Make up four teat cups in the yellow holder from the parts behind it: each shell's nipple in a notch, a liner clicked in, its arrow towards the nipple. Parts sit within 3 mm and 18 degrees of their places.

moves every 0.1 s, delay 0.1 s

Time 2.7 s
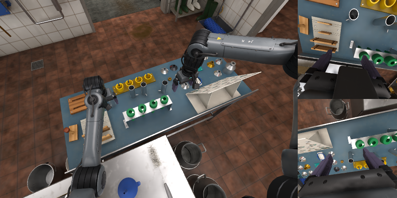C564 R546659346500600500408500461094e602562307 L441676325500600500592500539094e449634236 E477564

hold
L502491505502500500500
L504478512506501500500
L506465520509501501500
L508458524511501501500
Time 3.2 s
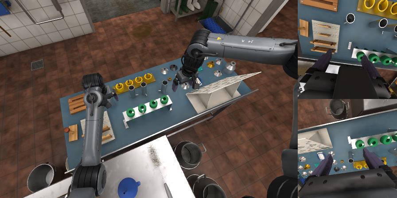C564 R546659346500600500408500461094e602562307 L442667330499600508592498538094e449632238 E477564

L510452527513501501500
L510449528514501501500
L510449528514502501500
L509451527514502501500
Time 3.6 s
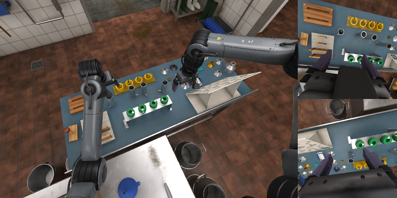C564 R546659346500600500408500461094e601562307 L447645342498596528593491535094e451627243 E477564

L509456524512501501500
L507462520510501501500
L504475514506501501500
L502490506503500500500
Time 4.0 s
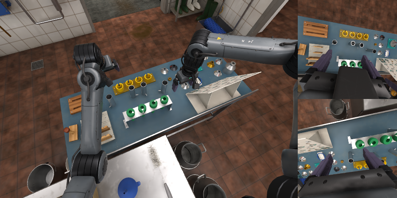C564 R546659346500600500408500461094e601562307 L450629351497591542594488532094e452622248 E477564

L501499501501500500500
hold
hold
B500500502
B500499509
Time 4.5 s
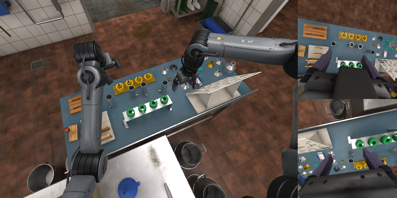C564 R546659346500600500408500461094e601562308 L450629351497590543594488532094e452622248 E477564

B499498518
B499497528
B498497536
B498496544
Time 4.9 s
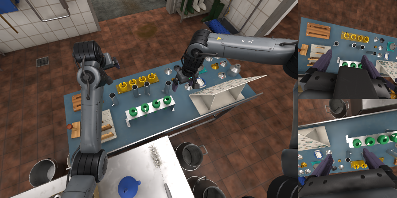C564 R544659348500600500409500458094e599562312 L448629349496590542593488535094e453622245 E477564

B498495552
B498494559
B497493565
B497493569
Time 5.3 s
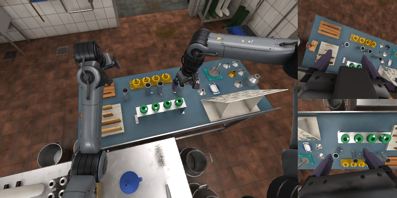C564 R536660349500600500410500456094e591563315 L440630348495590542592488537094e447623243 E477564

B497493573
B497492577
B497492580
B497492581
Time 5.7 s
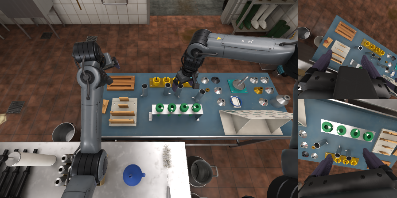C562 R539656352500600500410500457094e593558319 L443625353496590542592487536094e449618248 E477564

B497492581
B497492579
B497492577
B497493575
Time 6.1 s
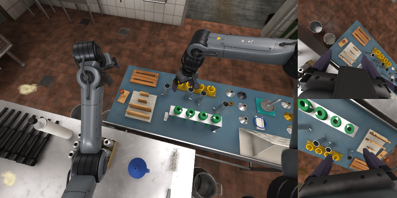C564 R540659348500600500410500456094e595561315 L445628347495590542592487537094e452621242 E477564

B497493571
B497494566
B498494560
B498495553
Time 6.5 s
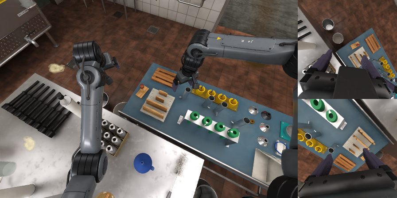C564 R542657350500600500410500457094e597560315 L446626351496590542593487536094e452619246 E477564

B498495546
B498496538
B499497529
B499498521
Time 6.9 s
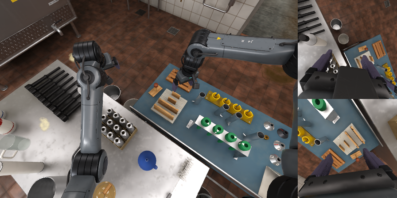C564 R541659347500600500409500460094e596562310 L445629350497590543593487534094e449622246 E477564

B499499512
hold
hold
hold
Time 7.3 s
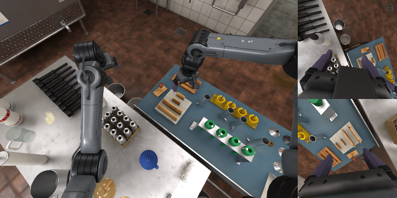C564 R547659347500600500408500462094e603562308 L452628352498590543594488531094e453621249 E477564

hold
hold
E488498
E463494
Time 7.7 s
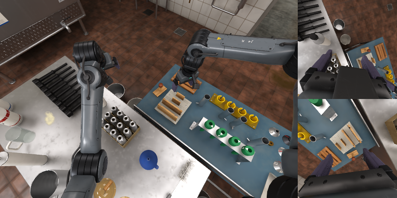C564 R547659347500600500408500462094e603562308 L451628352498590543594488531094e453621249 E476563

E429488
E397483
E374479
E362477
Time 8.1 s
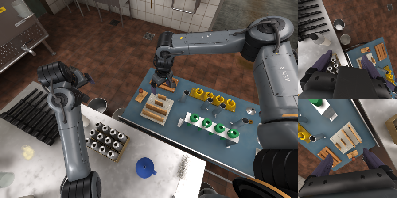C562 R519657358500600500420500440094e583560334 L425627339487590541583488554094e452620239 E455560

E363477
E378480
E404484
E440490
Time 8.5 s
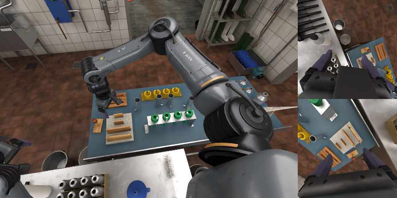C557 R445663340500600500467500406094e511565355 L377632272467590526539488591094e455625204 E423555

hold
hold
hold
hold
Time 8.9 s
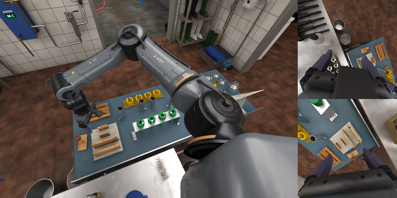C554 R425662328500600500486500401094e486565356 L371632249462590520521488597094e461625198 E417554

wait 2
R508501505500494500472
R519502512500487500500
R533504522500483500500
R544506530500482500500
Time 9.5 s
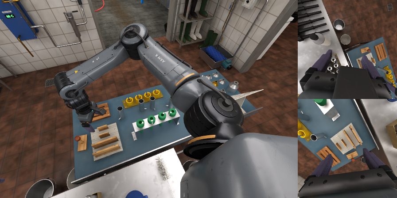C554 R430663332500600500500500400094e494565362 L371632248462590519520488597094e461625198 E417554

R550507533500480500500
R551507533500479500500
R551506533500478500500
R551506534500477499500
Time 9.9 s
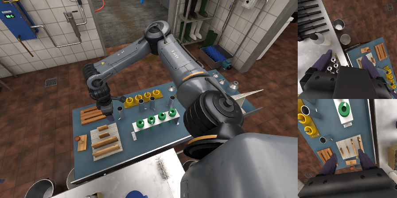C554 R452666346499600500530500405066e519569371 L371632248462590519520488597094e461625198 E417554

R551507534500476499500
R550507533500475500500
R551507533500474500500
R551507533500473500500
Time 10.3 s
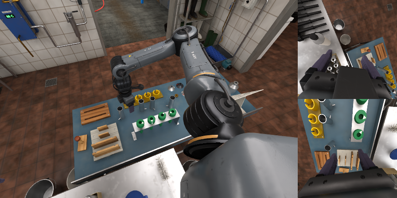C554 R474668361499600499562500422066e545576372 L371632248462590519520488597094e461625198 E417554

R551507534501473500500e551503491
R550506534501473500500e545494489
R551506534500473499500e542491487
R550506534500474500500e538491486
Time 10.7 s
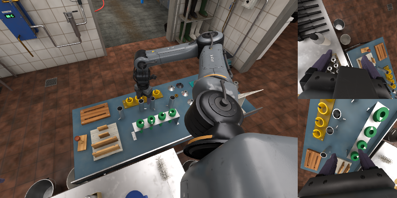C554 R497671376500600500588500453066e566575367 L371631248462590519520488597094e461625198 E417554

R551506534500474500500e533492486
R551506533500474500500e530493487
R550507533500475500500e525493488
R551508533500476500500e520492489
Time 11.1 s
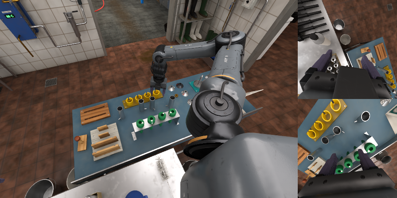C554 R520674390500600499600500490066e579572361 L371632248462590519520488597094e461625198 E417554

R550508533501477500500e515490491
R548510532501478500500e507492495
R539521526500479500500e499499501
R529531519500481500500e492504506
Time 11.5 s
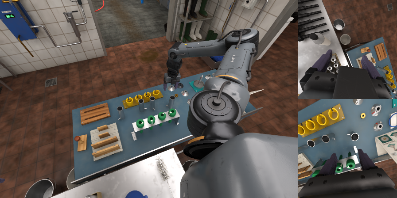C554 R541678404500600500597500524066e582569359 L371632248462590519520488597094e461624198 E417554

R515529510500482500500e489505508
R505521504501485500500e492504506
R500511501501491500500
hold
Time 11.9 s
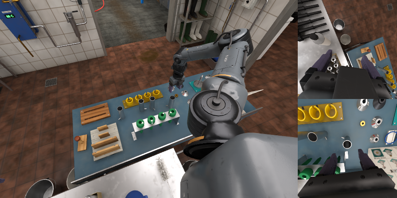C554 R547690408500600500588500547066e578571362 L371632248462590519520488597094e461625198 E417554

hold
hold
R500501500
R500505500e500506500 L500505500e500505500
R500513500e501514500 L500514500e500514500
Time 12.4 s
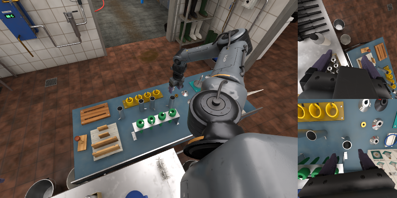C554 R547690408500600500588500548066e578572362 L371632248462590519520488597094e461625198 E417554

R500520500e500521500 L500521500e500521500
R500523500e500523500 L500523500e500523500
R499521500e501522500 L500520500e500521500
R500515500e501516499 L500515500e500516500
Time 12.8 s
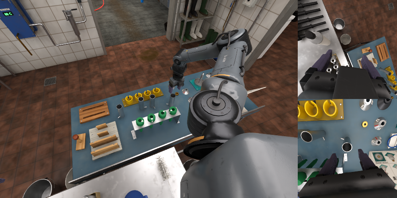C554 R545693411500600500587500550066e577575365 L372635248462591519518488598094e463628199 E417554

L500507500
hold
hold
hold
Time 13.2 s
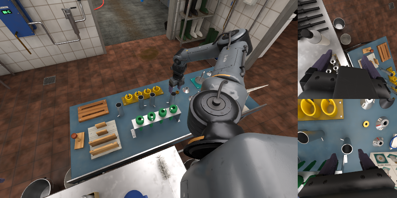C554 R547688410500600500587500549066e579569364 L372630248462590519519488597094e463623199 E417554

R500501500
R500502500500502500500
R499505500500512500500
R499509501500523500500
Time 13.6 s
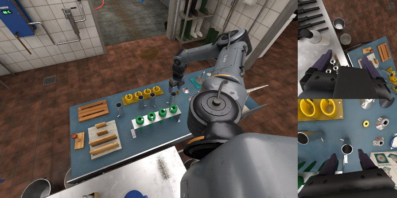C554 R547690410500600500591500542066e578571364 L372630248462590519519488597094e463623198 E417554

R499511501500529500500
R499510501500528500500e501513498
R500507501500516500500
R500505500500505500500
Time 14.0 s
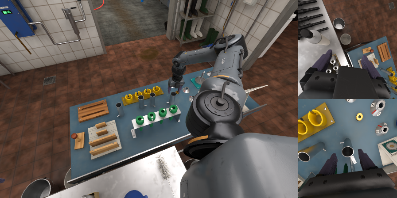C554 R546694410500600500600500507066e578575364 L372630248462590519519488597094e463623199 E417554

R499503501
hold
hold
hold
R500512500
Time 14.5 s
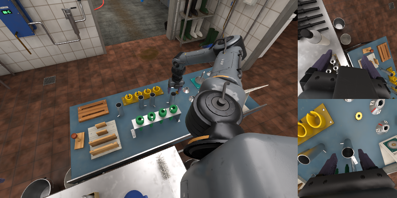C554 R546694411500600500600500506066e577575364 L372630248462590519519488597094e463623199 E417554

R501523500
R500520500
R500513501
R500509501
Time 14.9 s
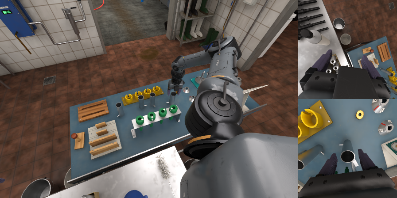C554 R546702411500600500600500506066e573579366 L372630248462590519519488597094e463623199 E417554

R500509499
R500507504502501500500e506515495
R502506506e518532485
R501510498499500500462e516540483
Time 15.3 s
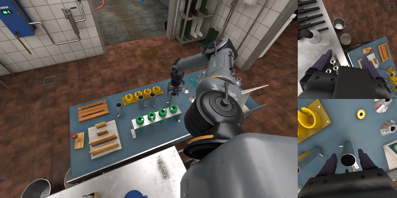C554 R546705412500600502600500505066e575586364 L372630248462590519519488597094e463623199 E417554

R499511494498499500500e506528489
R498507497
hold
hold
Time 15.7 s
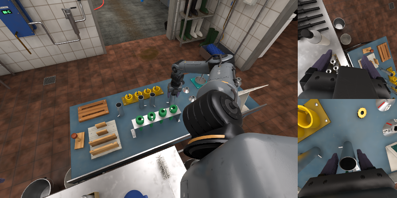C554 R546709411500600500600500506045e577594361 L372630248462590519519488597094e463623199 E417554

R500500500
hold
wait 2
R500489500
R500476500
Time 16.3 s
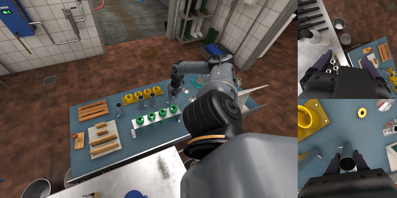C554 R546709411500600500600500506043e577592361 L372630248462590519519488597094e463623199 E417554

R501460501e516481496
R499449502e517480495
R491455509500503500500
R482470519500510500500
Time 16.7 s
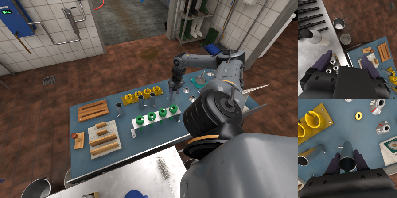C554 R548686409500600500600500505043e584580357 L374626246462590519520488597094e463619196 E417554

R471487528500523500500
R467499532500534500500
R474502525500530500500e463507516
R485501516500520500500
